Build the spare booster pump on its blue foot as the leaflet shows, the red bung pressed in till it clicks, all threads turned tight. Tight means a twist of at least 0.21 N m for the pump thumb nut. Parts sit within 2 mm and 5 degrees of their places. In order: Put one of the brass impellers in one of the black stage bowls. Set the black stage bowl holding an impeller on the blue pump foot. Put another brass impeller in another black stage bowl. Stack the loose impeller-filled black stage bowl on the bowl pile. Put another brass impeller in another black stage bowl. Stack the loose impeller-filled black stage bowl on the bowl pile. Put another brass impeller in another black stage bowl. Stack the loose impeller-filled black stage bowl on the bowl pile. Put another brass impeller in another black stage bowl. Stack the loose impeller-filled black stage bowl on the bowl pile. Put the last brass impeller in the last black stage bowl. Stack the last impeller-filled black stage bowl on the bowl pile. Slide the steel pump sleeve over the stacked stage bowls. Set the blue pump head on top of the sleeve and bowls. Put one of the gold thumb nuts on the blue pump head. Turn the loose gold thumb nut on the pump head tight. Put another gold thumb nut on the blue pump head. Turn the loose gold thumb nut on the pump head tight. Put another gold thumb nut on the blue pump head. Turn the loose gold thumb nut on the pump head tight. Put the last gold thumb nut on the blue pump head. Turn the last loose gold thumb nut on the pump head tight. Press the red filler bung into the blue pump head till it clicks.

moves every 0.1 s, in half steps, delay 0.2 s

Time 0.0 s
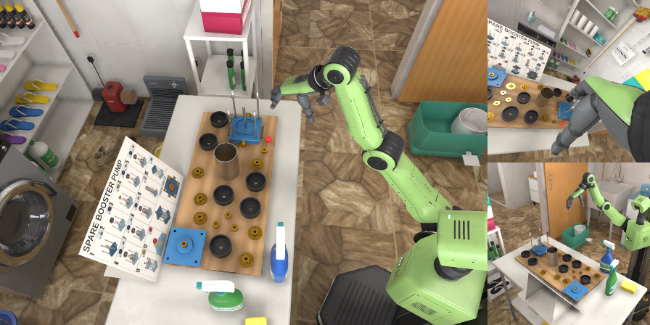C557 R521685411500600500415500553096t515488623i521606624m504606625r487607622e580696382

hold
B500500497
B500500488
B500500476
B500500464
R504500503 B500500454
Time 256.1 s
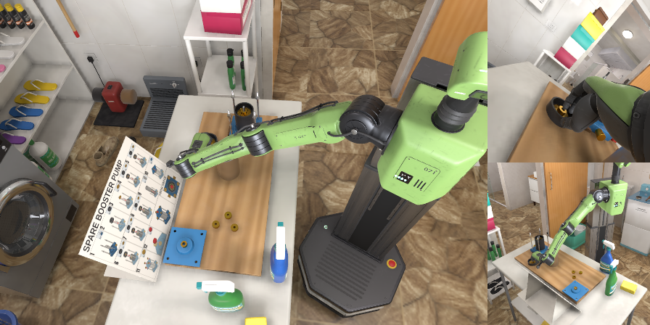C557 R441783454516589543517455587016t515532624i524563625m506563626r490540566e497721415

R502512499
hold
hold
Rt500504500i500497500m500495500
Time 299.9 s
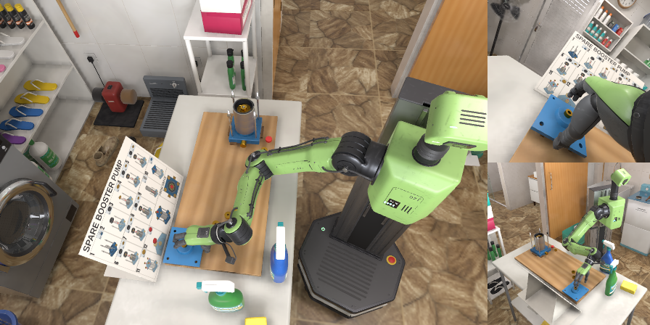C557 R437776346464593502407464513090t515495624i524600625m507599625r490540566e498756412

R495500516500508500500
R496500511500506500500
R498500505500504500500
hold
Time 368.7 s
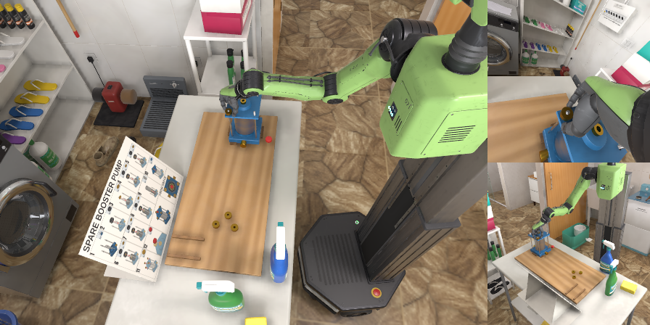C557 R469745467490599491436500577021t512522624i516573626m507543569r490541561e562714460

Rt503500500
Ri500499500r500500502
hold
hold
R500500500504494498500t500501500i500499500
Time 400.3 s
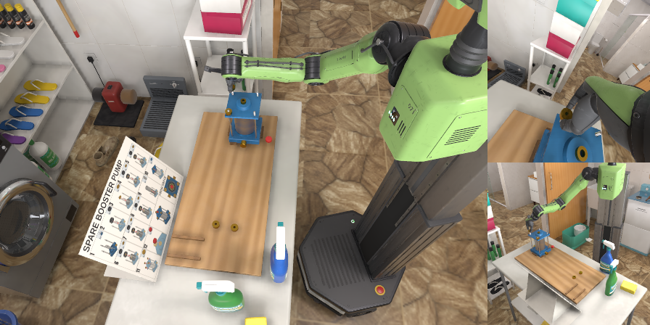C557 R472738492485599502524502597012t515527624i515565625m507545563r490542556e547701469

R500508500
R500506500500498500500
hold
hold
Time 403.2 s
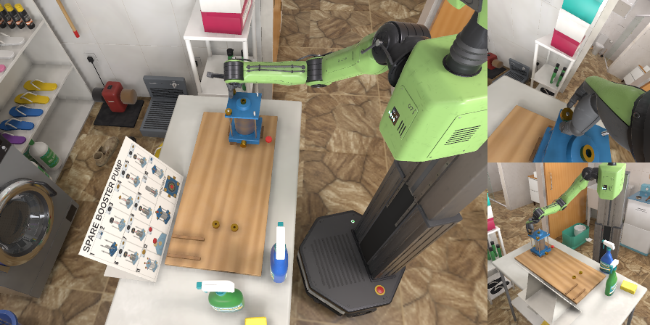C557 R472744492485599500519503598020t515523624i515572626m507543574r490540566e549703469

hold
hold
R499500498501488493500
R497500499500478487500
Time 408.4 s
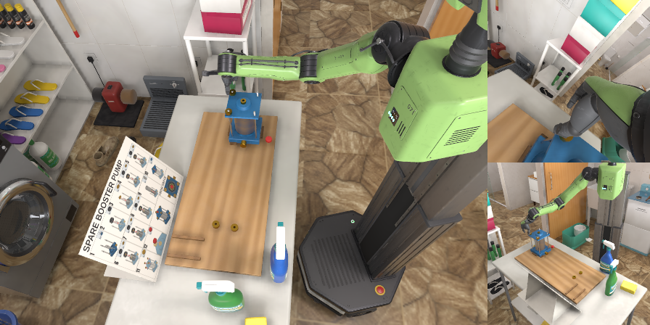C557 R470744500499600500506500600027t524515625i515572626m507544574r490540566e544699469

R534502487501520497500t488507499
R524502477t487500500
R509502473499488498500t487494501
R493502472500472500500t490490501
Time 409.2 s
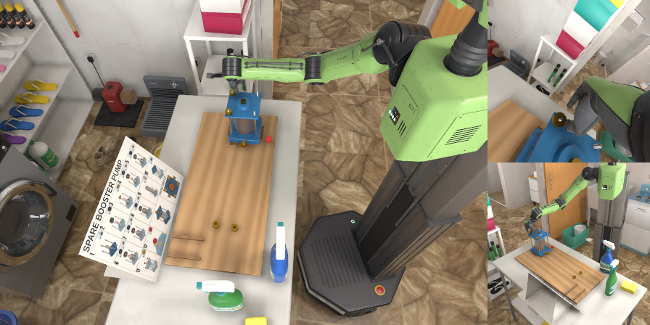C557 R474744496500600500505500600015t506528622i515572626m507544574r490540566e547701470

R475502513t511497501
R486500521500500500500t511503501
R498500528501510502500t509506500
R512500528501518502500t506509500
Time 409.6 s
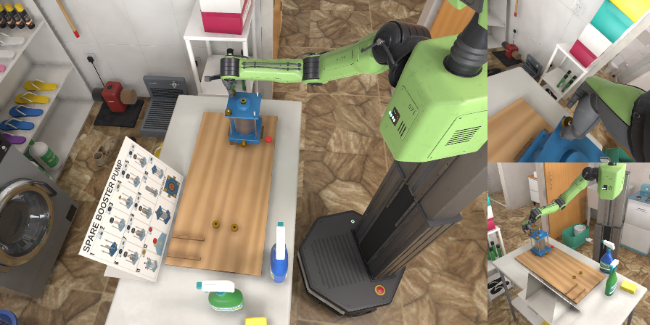C557 R468744496500600500491500600030t511513625i515572626m507544574r490540566e546701469

R522500522500526500500t502511499
R530500516499532498500t498513499
R535502507499534498500t495512498
R538502496501530497500t490511498
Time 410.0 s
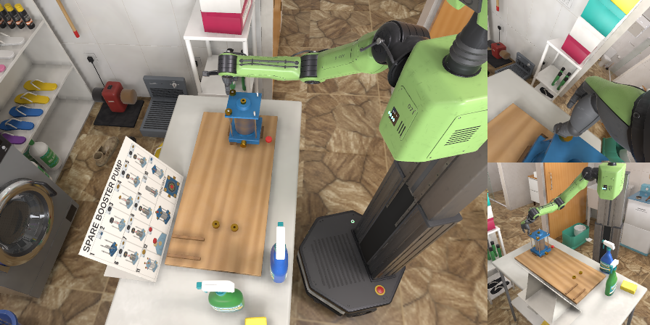C557 R471744501499600500509501600025t525518625i515572626m507544574r490540566e544699470

R536502486501520497500t488506499
R525502478t486499500
R509502473499488498500t487494501
R491502473500472500500t491490502
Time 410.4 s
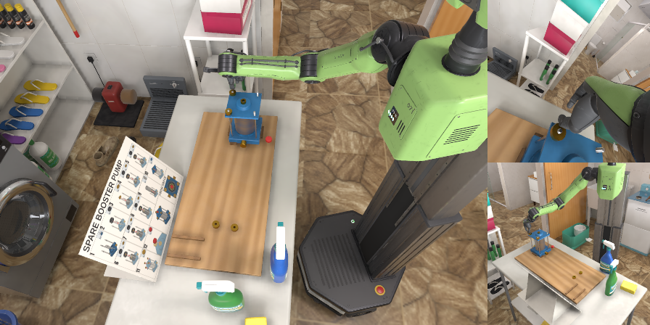C557 R476744500500600500524500597009t521534622i515572626m507544574r490540566e544699470

R479502477500464500500t495487503
R471502483500464500500t500488502
R469502491500470500500t504485503
R467500497500478500500t507483503
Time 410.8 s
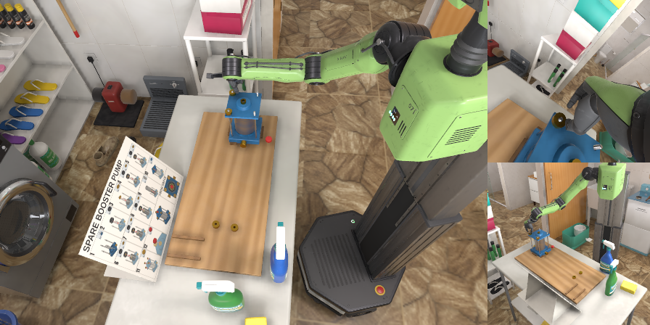C557 R474744496500600500504500600010t505532622i515572626m507544574r490540566e547701470

R471500504t510483504
R475500504t515485504
R493500481499500503500t522487504
R510502457t527490504
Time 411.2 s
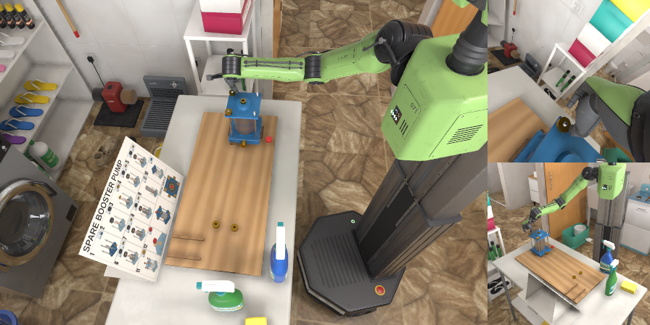C557 R470744498501600500491500600020t494523621i515572626m507544574r490540566e546700469

R513502464499500503500t530493503
Rt509504500
R506498504500502500500t497508500
Rt493508500
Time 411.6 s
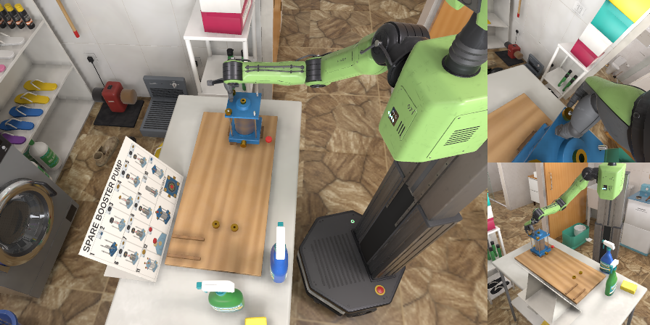C557 R471745491500600500489500599029t522513625i515572626m507544574r490540566e548703469

hold
hold
hold
hold
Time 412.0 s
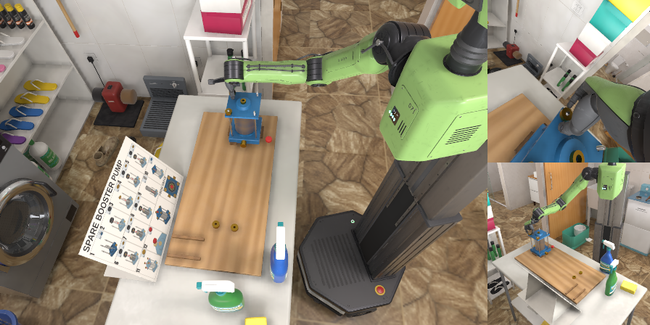C557 R472744492500600500490500600021t516521625i515572626m507544574r490540566e549703469

R502500499501494497500
R500500500501488493500
R497500499502482490500
R495500498503476487500
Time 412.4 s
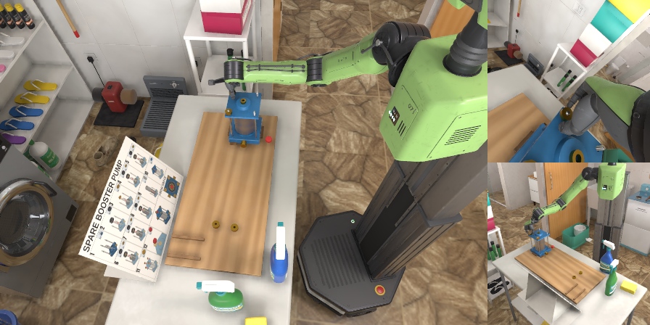C557 R472745492502600500487500599021t516522625i515572626m507544574r490540566e549703469

R496500497504470487500
R497500499504468487500
R497500499505470488500
R497500499505470488500
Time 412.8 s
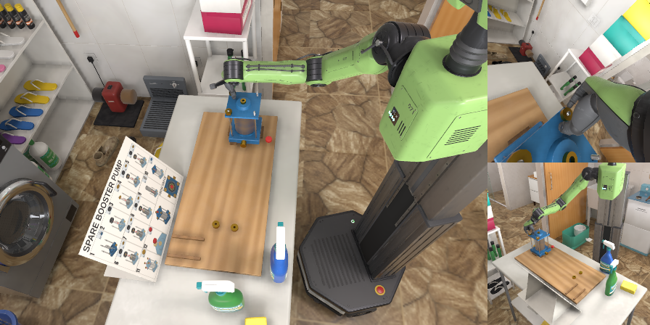C557 R472745492511599503469500595021t516522625i515572626m507544574r490540566e549703469

R498502496505468488500
R498502496505468488500
R498502496506472490500t499501499
R499502498505476493500t499500499
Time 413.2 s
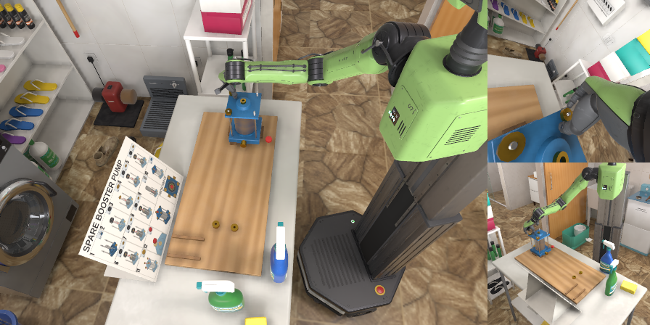C557 R471745492518598511448500585020t516522625i515572626m507544574r490540566e550703470

R500502500504484496500
R500500500503490496500
hold
hold
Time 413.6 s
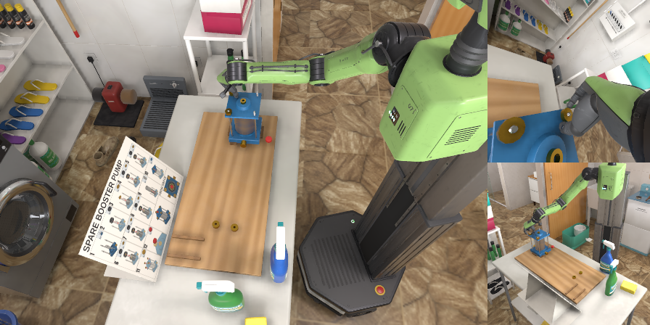C557 R471745492521596517435500576020t515522624i515572626m507544574r490540566e551703470

Rt500503501i500495500
Rt500511501i501488500
Rt500511500
Rt500506500i500493500
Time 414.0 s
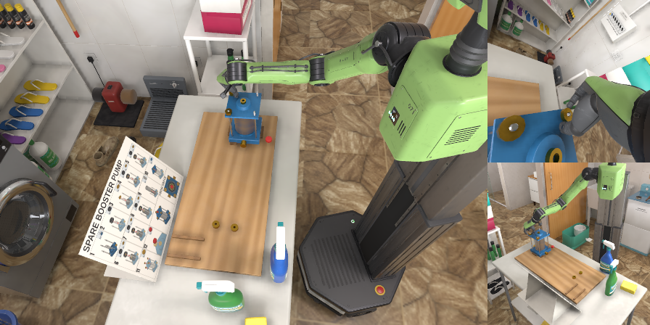C557 R471745492521596518434500575016t515525625i515567626m507544574r490540566e551703470

Rt501505498i501493498
Rt502513496i502485495m500500498r500500498
Rt503521493i504478492m500500497r500500497
R502500499499506503500t503523492i504477491
R502500499497512504500t503524492i504476491m500500497r500500497
R500500500495520507500m500500497r500500497
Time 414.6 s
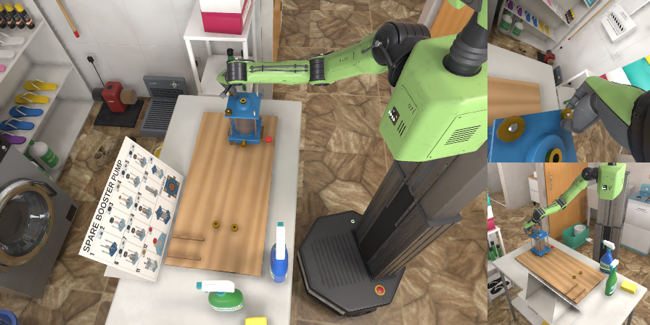C557 R471745492521596518434500576011t515528625i515564626m507544573r490540564e551703470

R501500502493526508500m500500497
R503500501494530510500m500500497r500500497
R504500503494530510500
R504500503494532510500t507524492m500500497r500501497
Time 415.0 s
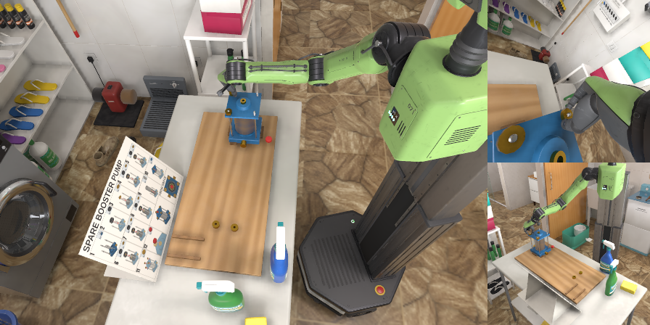C557 R471745492518598512445500584010t512529624i516563626m507544569r490540561e550703470

R505500502495532512500
R504500500495532512500t510524492m500500497r500501498
R507500501495532512500
R507500501496532513500t513524492m500501498r500501499
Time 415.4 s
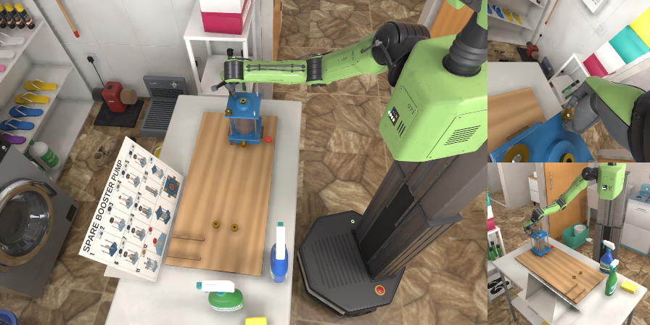C557 R471745492510599504467500595010t509529624i517563626m507544565r490541558e549703469

R507500501497532515500
R508500498497532517500t516524492i502478491r500501499
R508500498498530519500
R508500498499526521500
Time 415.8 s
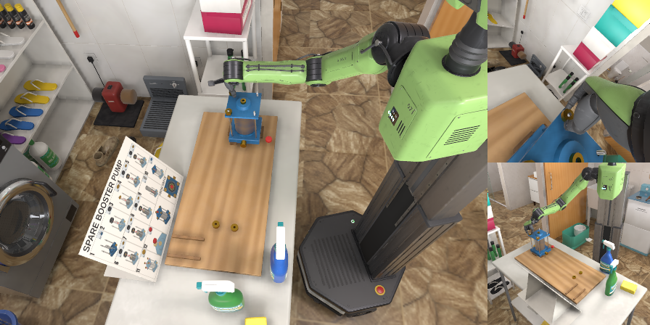C557 R471745492501600500487500599010t508529624i517563626m507545563r490542556e549703469

R508500498500524522500
R507500496501518524500t515525492i503478492r500501500
R507500496502512521500
R507500496502508517500t516525492
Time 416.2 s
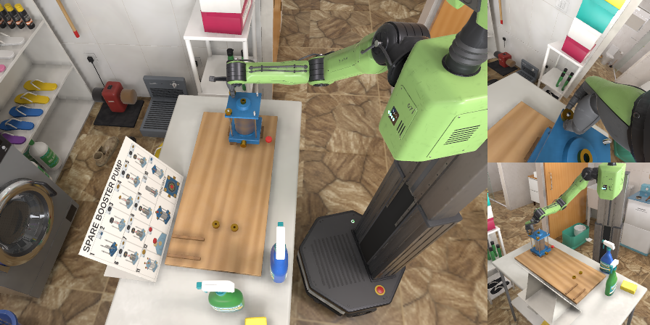C557 R471745492483599501507500600010t509529624i516563626m507545563r490543556e553704471

R505500497501504511500
Rt517525492
hold
hold
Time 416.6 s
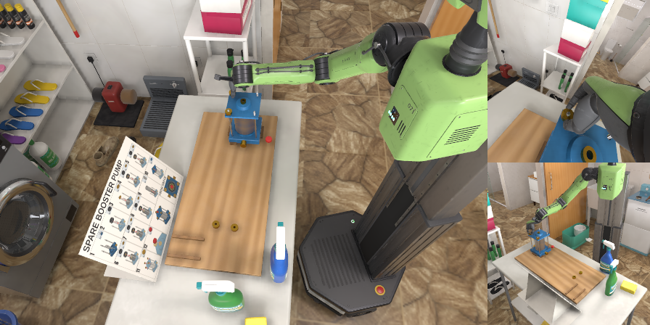C557 R471744492473596503510500599010t509529624i515564626m507545563r490543556e556704472

R501498497500500500500
hold
hold
hold
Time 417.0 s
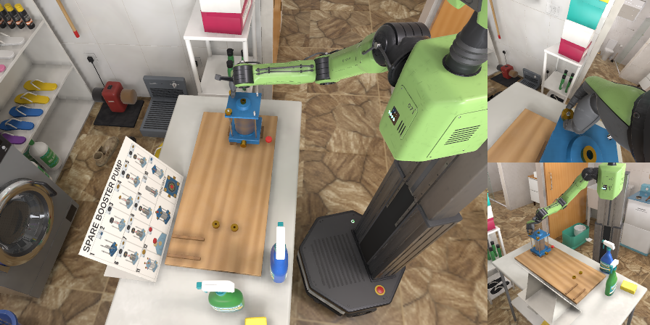C557 R471744492473596503510500600010t509529624i515564626m507545563r490543556e556704472

Rt511515497i502486496
Rt502502500i500497500
Rt500499500i500501500
R500500500t500497500i499502500
Rt501496500i500503499
Rt502494500i499505499m500500502r500499502
Rt505492500i500507499m500499505r500498505
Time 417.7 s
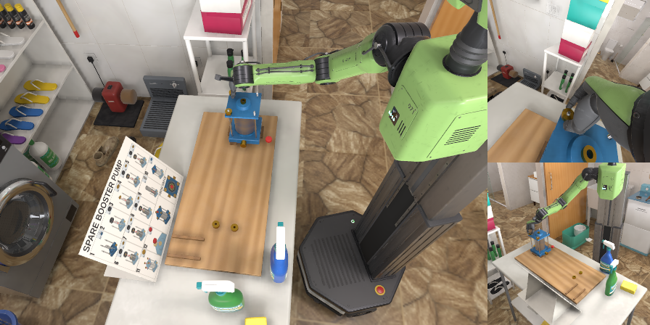C557 R471744492473596503510500599013t508528624i515567627m507545563r490543556e556704472

Rt506493500i500504499m500500506r500499505
Rt505497500i500501500m499500506r500499505
Rt502501500m499500506r500499505
Ri500499500m500499505
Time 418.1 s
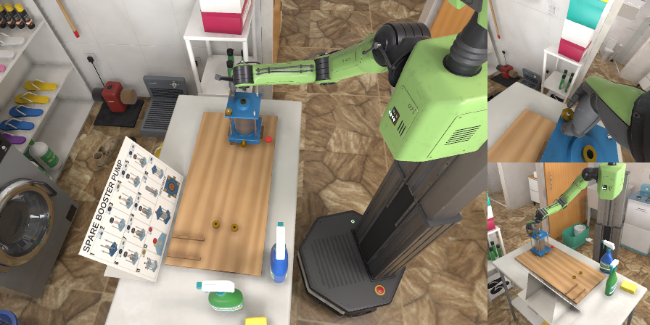C557 R471744492473596503510500599023t512520624i515573625m507544567r490542560e556704472

Rr500499503
hold
hold
R502500499499500494500t500501500i500499500
